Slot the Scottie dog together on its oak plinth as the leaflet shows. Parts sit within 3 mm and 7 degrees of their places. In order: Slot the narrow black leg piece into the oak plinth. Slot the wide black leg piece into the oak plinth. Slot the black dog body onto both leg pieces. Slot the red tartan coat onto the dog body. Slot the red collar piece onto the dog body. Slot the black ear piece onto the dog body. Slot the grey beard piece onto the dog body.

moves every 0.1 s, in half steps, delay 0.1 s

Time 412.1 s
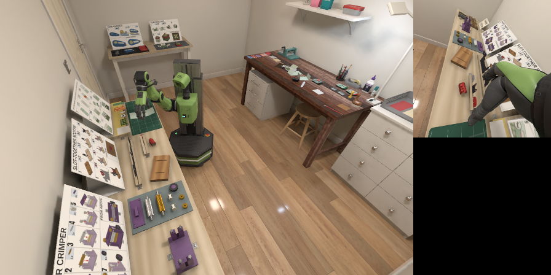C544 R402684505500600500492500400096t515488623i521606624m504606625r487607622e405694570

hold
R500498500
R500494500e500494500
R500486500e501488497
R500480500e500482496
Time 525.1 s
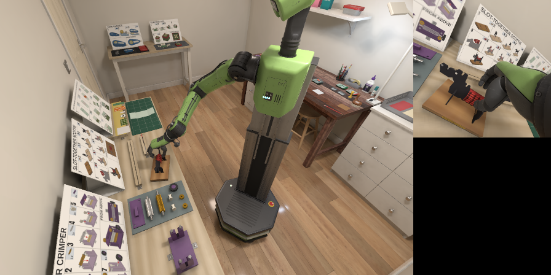C544 R430707433485599499402485490039t515520624i524573625m507574626r490540566e489642502

Ri500501500
Rt500496501i500505501m499496498
Rt500487502i497515502m498483487
R500500500t500478501i495522501m499473469
Rt501476499i495525498m500477460
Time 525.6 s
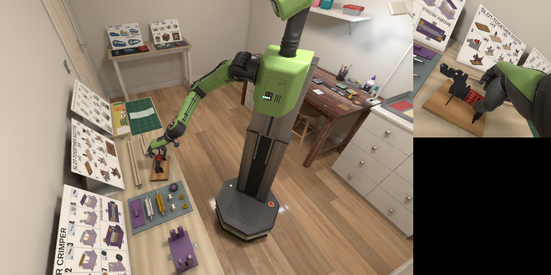C544 R430707432485599499402485490047t515511626i522584627m505562617r490540566e489642502

Rt500480497i494517497m501488468
Ri496509497
Rm501498493
Rm500500494
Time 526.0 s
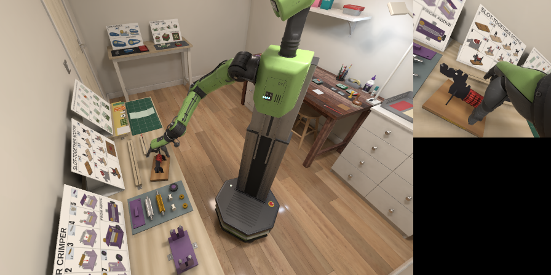C544 R430707432485599499402485490071t515489623i516605624m506544579r490540566e489642502

hold
hold
hold
hold
R498490504506494502500t500510502i500490502
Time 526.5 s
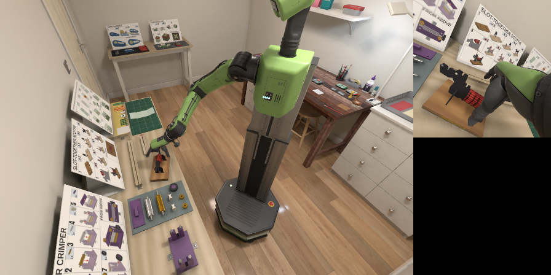C544 R430707432485599499402485490072t515488623i515606624m506544574r490540566e489642502

R496478508512488506500t500517502i500483502
R492468512518482508500i500484501
R488464518524478510500t500511500i500489500
R481464526528478511500t500509500i500489500
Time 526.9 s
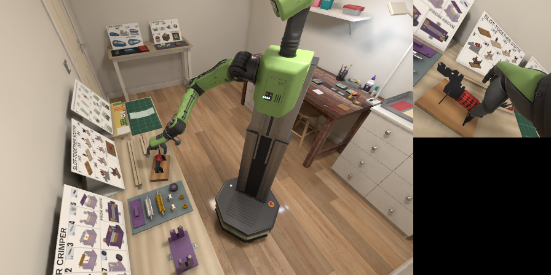C544 R429702435480598506404482479048t515504625i515589625m506544574r490540566e487638504

R477470532530482511500t500511500i500488500
R473476537532484509500t500511500i500489500
R467484547534488509500t500509500i500488500
R459494559536492507500t500508500i500488500
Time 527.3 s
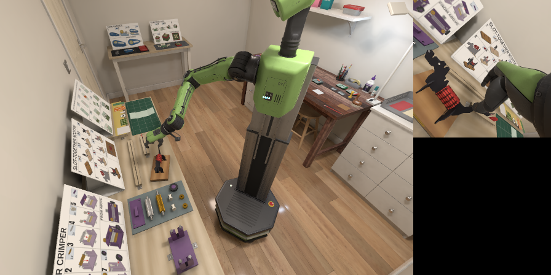C544 R424696441472593522409481464031t515514625i515577626m506544574r490540566e480628506

R451504567536494507500t500509500i500492500
R444514577534498505500t500511500i500494500
R440522583530500501500t500503499i500495499
R440530585524502498500t501507498i501489498m500500498r500500498
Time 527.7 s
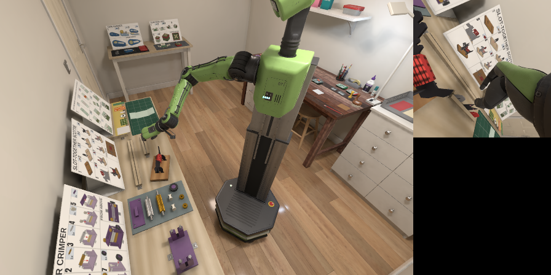C544 R412697458466582545411488456013t515527625i516565626m506544574r490540566e478623506

R440536583518502498500t500502499i500498499m501500500r499500500
R440542583512504496500t500507499i500496499m500500499r500500499
R442546579506506496500t500500501i499505501m500500502r500500501
R446552577502506496500t500501500i500499500m500500501
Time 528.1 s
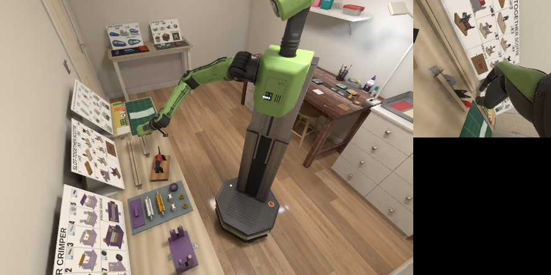C544 R400706476469577556410495456005t515531624i516559624m506544573r490540565e479627505

R449552571500506496500t500499501i499504501
R463540551
R477526530498502498500
R490510512
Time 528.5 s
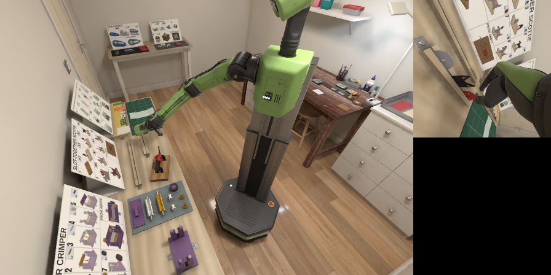C544 R391716489473577557409498460008t515531624i515562625m506544574r490540566e481637499

hold
hold
hold
hold
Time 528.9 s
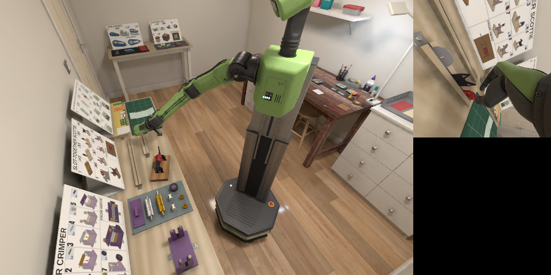C544 R390717490473578557408498460008t515531625i515563625m506544574r490540566e481638497

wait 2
R498516500500500498500
R496532500498500496500
R498542500496502494500
R498538500
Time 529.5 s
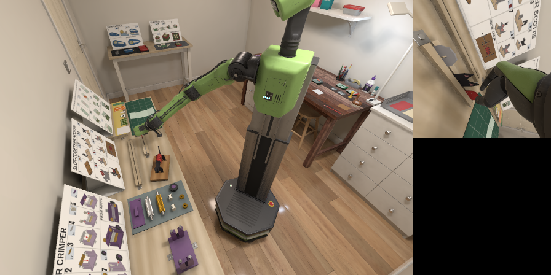C544 R390720490474578556408499460008t515531625i515563625m506544574r490540566e481641494

R500522500498500498500
R502506500
hold
R500500500500500500500
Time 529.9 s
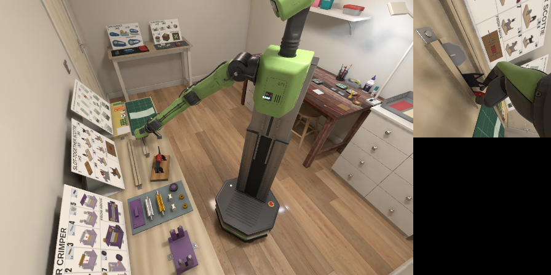C544 R389725490476580555408500460008t515531625i515563625m506544574r490540566e481644489

hold
R500500498
hold
hold
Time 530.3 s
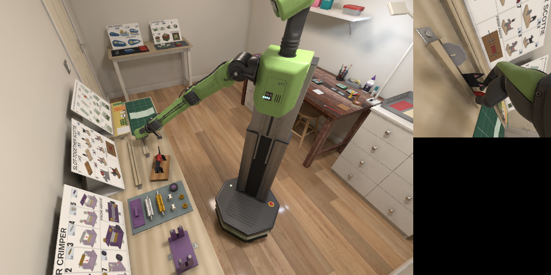C544 R389725490476580555408500460008t515531625i515563625m506544574r490540566e481644488

Rt500505500i501496500
Rt500506500i501495500
Rt500506500i501495500
Rt500505500i500495500
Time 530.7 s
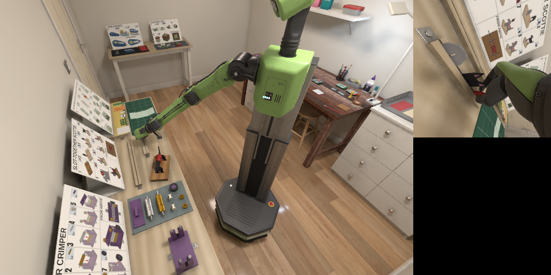C544 R390725490476580555408500460003t515534625i516560626m506544574r490540566e481644489

Rt500505500i500495500
Rt500505500i501495500
Ri501495500
R500494500t500505498i501495498m500500499
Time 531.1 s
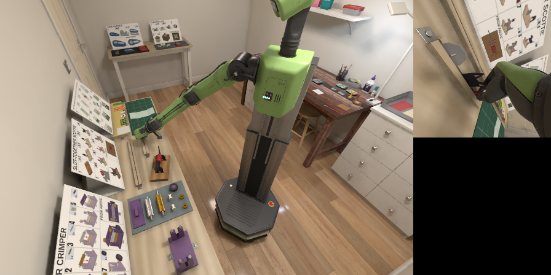C544 R390725490476580555408500460000t515539625i516555626m506544574r490540566e481644489

R500490500t501509496i501491496m500500497r500500497
R500482500502500502500t501511496i501490496
R502476500504500502500t501511496i502489496m500500497r500500497
R500474500504500502500m500500497r500500497
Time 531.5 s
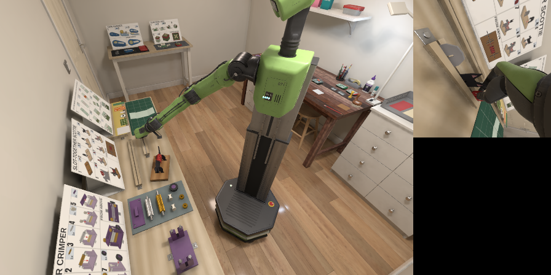C544 R389724490476580556408500460000t515540624i516554625m506544572r490540564e481643491

R502478500504500502500m500500497
R500486500m500500497r500500497
hold
Rm500500497r500501497
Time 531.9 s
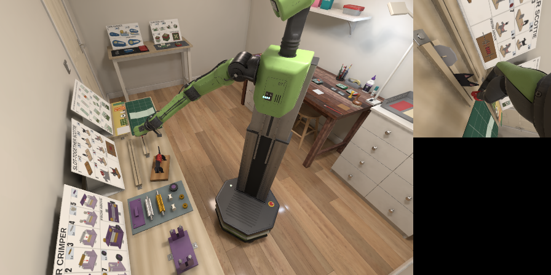C544 R389719490474577558408499460000t515541624i517554626m506544568r490540560e481640495

hold
Rm500500497r500501498
hold
Rt502510497m500501498r500501499
hold
R502498498
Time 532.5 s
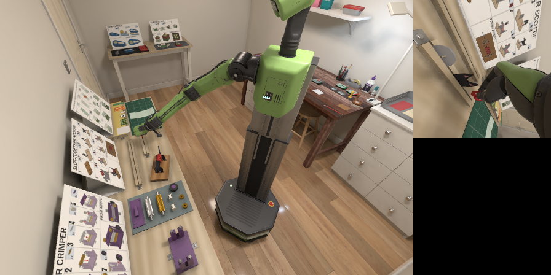C544 R389719490474577558408499460000t515541624i517554626m506544564r490542557e481640494

R502488500m500500499r500501499e500488500
R500474500e500474500
R500464500e500464498
R502466500e500466500
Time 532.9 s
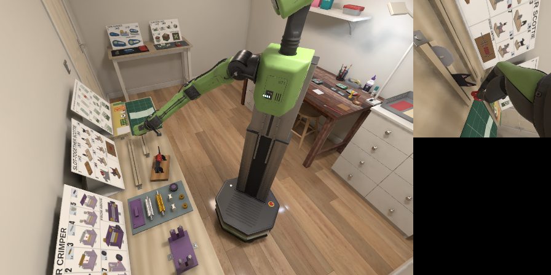C544 R389716490474578558408499460000t516541624i517554626m506545563r490543556e481637495

R500478500e500480500
R500494500
hold
hold
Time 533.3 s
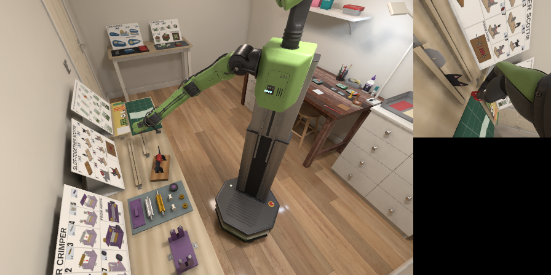C544 R390712490475578558408499460000t516541624i517554626m506545563r490543556e481633494

hold
R506494494504492500500
R510488488508484498500
R516482480510476498500
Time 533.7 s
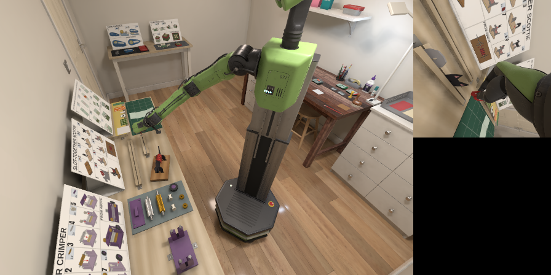C544 R390712490474577558408499460000t516541624i517554626m506545563r490543556e481633495

R523480470512470496500
R529480463512464496500
R533482459512462494500
R535482455510462494500
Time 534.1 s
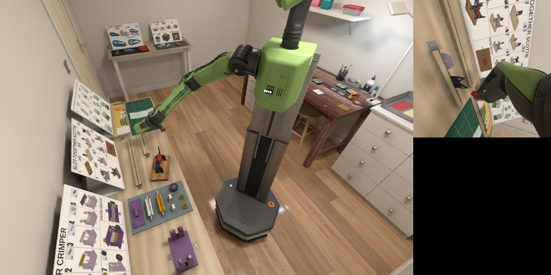C544 R393708485465573558418505443000t516541624i517554626m506545563r490543556e482627502

R537482451510464494500
R541482447508464494500
R545482443508464494500
R549482439506462494500
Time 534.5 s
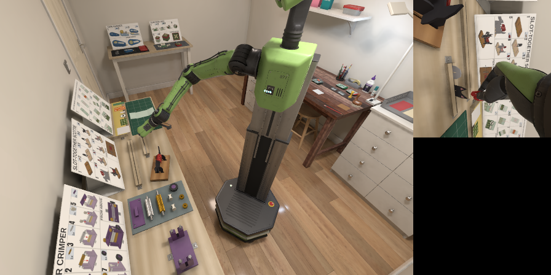C544 R401703473451570551439514422000t516541624i517554626m506545563r490543556e480619507

R551482433504462494500
R553482427502462492500
R558482423498462492500
R560484421494462492500
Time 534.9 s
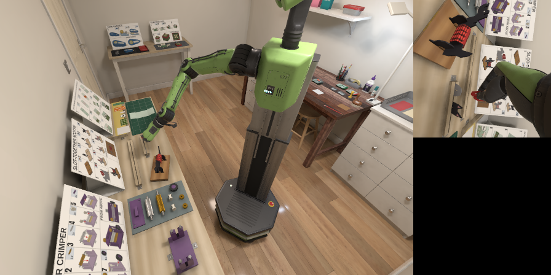C544 R411699458441571539463519409000t516541624i517554626m506545563r490543556e478612509

R560484419490464492500
R558486419484466492500t503510496i501490496
R558488419478470492500
R556494421472476491500
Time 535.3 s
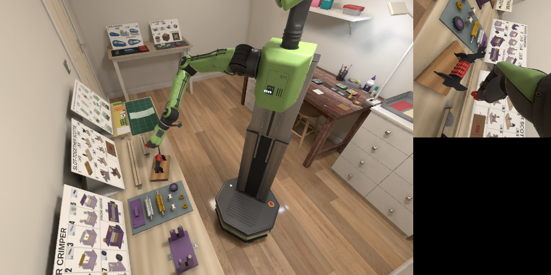C544 R421697443437575521486516402000t516541624i517554626m506545563r490543556e476609509

R551496427470480491500
R539502445474488493500
R525504464480494496500
R512504482
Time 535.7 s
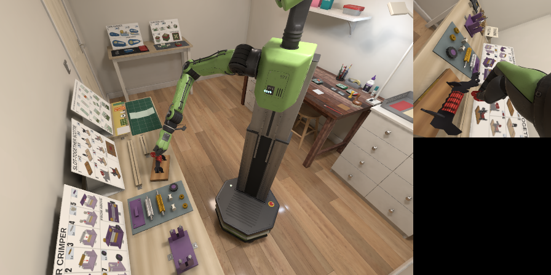C544 R434696425441581494504495400000t516540624i516553625m506545563r490543556e481617510

hold
hold
hold
hold
hold
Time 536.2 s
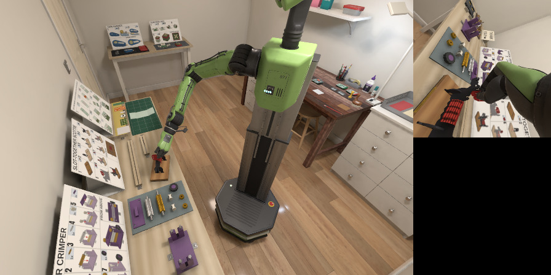C544 R435696423442581490505491401000t516540624i516553625m506545563r490543556e483620510

hold
R502510502500492504500
R502518504498488508500
R502520502498490506500
R502514500498496504500
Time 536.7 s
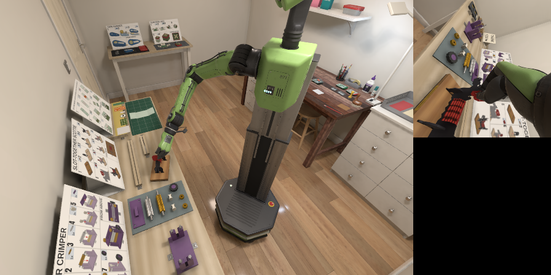C544 R435698423440579486510490401000t516540624i516553625m506545563r490543556e485622510

R502514500498500502500
R502516500498500502500
R500518500498500502500
R500516500498502502500
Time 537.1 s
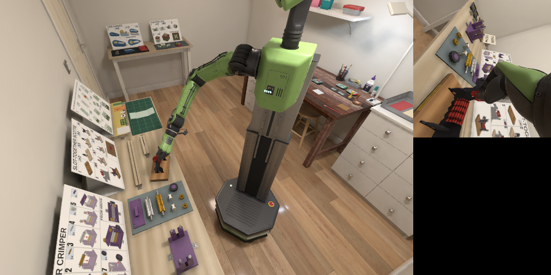C544 R436702423438577484511489401000t516540624i516553625m506545563r490543556e488626510

R502514500498502502500
R502512500
R502510500498500502500
R500508500
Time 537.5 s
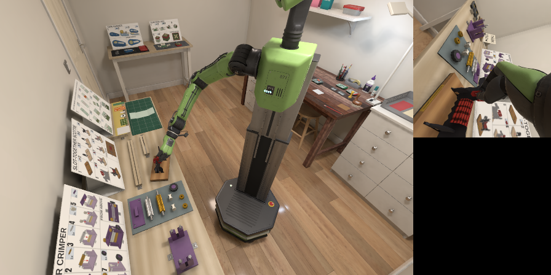C544 R436704423437576484510488401000t516540624i516553625m506545563r490543556e491631509

R500506500
R500504500500500502500
R502504500
hold
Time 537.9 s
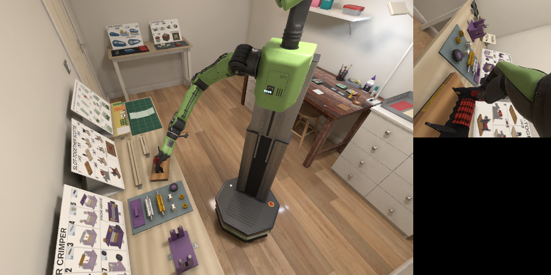C544 R436706423437576483511487401000t516541624i516554625m506545563r490543556e492632509

hold
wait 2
R500504500
R502508500502502502500t502510497
R502510498
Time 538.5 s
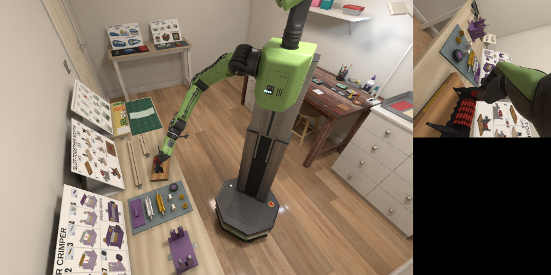C544 R436706423436575483511487401000t516541624i516554625m506545563r490543556e493633509

R500508498
R500504500
R500502500500500500500
hold
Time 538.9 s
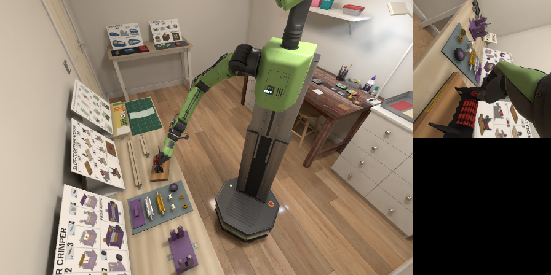C544 R436708423435575485510488401000t516540624i516554625m506545563r490543556e495635508

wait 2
Rt501505498i501495498
Rt500501500i500499500
Rt500498500i500501500
Rt500497500i499503500
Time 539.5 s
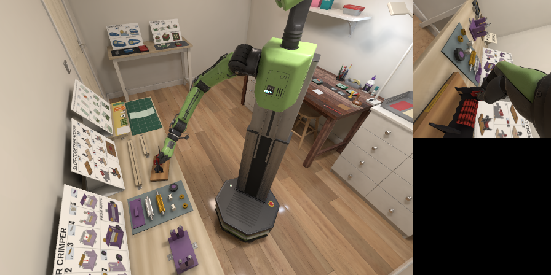C544 R436708423435575485510488401000t516540624i516554626m506545563r490543556e495635508

Rt500496500i499504500
Rt500495500i499505500m500500502r500499502
Rm500497504r500498506
Ri500502500m500500505r500498508
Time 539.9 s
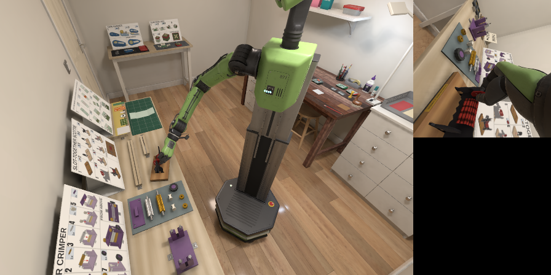C544 R436708423435575485510488401002t515535624i516559626m507545564r490542557e495635508

Rm500500504r500498506
Rm500500507r500499504
hold
Rm500500505r500500502
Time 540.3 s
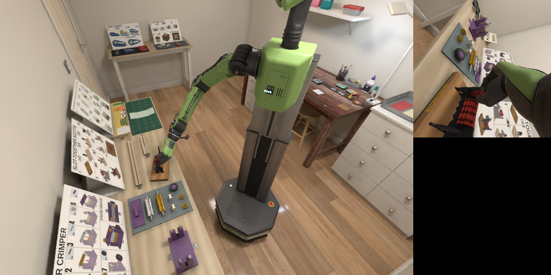C544 R436708423435575485510488401003t515534624i516560626m507543571r490540564e495635508

hold
hold
R500484500500498498500
R498468500502498496500
R494450504508494496500
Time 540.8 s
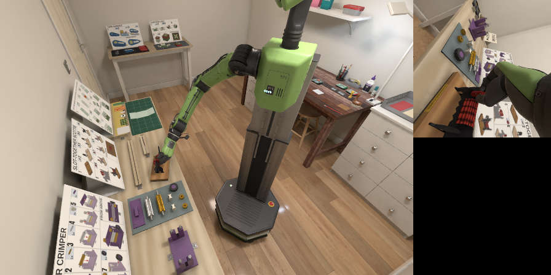C544 R436708423436575485510488401004t515534624i516560626m507544574r490540566e494634508

R492442510516490498500
R488446516526490505500
R484456522532494509500
R477466526532504511500
